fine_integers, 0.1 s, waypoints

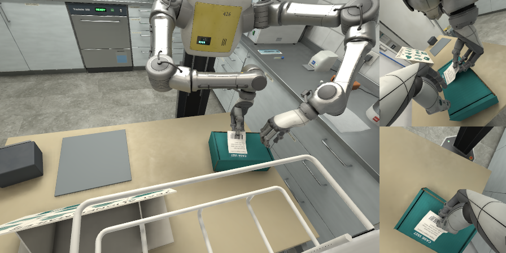R 582 56 110, 81 -6 -58, -57 5 -82, 0, tips 17 44 134, 25 56 135, 6 56 135, -11 51 132. L 656 154 155, 7 0 -100, -3 100 -1, 30, tips 15 -27 135, 25 -73 136, 6 -74 136, -12 -74 132. Base. Camera 1089 -269 686, -68 16 -72, 11 99 12
58212,5646,10962,-15884,17182,-8847,0,1739,4360,13419,2495,5557,13532,624,5634,13529,-1099,5111,13164,65617,15401,15544,-488,30700,-70,2993,1468,-2734,13483,2512,-7340,13557,614,-7352,13575,-1183,-7383,13181,0,0,0

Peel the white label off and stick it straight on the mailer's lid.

58213,5673,10964,-15884,17181,-8852,0,1541,5270,13011,2393,5024,13342,674,5327,13409,-1101,5246,13162,65624,15365,15549,-551,30703,-99,2983,1450,-2735,13478,2512,-7344,13555,614,-7355,13571,-1182,-7386,13178,-1,-2,-3
